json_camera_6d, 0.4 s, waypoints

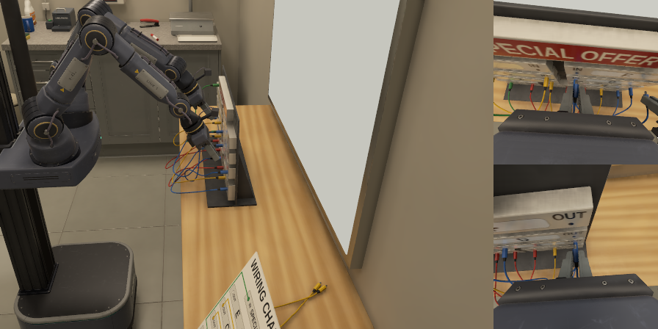R -109 -30 1521, 48 71 51, 14 51 -85, 10. L -133 -185 1660, 53 68 50, 13 51 -85, 11. Base. Camera 950, 4 -86 -51
{"right": {"position": [-0.109, -0.030, 1.521], "rotation": [0.866, -0.478, -0.150, 0.135, 0.511, -0.849], "gripper": 0.010}, "left": {"position": [-0.133, -0.185, 1.660], "rotation": [0.835, -0.518, -0.184, 0.132, 0.514, -0.847], "gripper": 0.011}, "base": [0.000, 0.000, 0.000]}

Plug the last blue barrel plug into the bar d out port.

{"right": {"position": [-0.094, -0.032, 1.522], "rotation": [0.866, -0.478, -0.150, 0.135, 0.511, -0.849], "gripper": 0.000}, "left": {"position": [-0.119, -0.186, 1.661], "rotation": [0.831, -0.527, -0.179, 0.144, 0.515, -0.845], "gripper": 0.000}, "base": [0.000, 0.000, 0.000]}
